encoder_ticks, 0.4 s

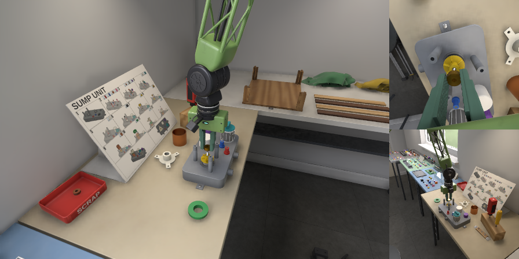R joints -1 44 119 0 17 -109, 750 14 98, 0 0 -100, 94 35 0, 20. Torso joints 761. Camera 387 480 546, 56 -63 -53, -75 -66 -2
2034,2547,3406,2043,2237,808,20,761

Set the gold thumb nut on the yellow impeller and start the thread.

2034,2558,3408,2045,2226,629,12,761
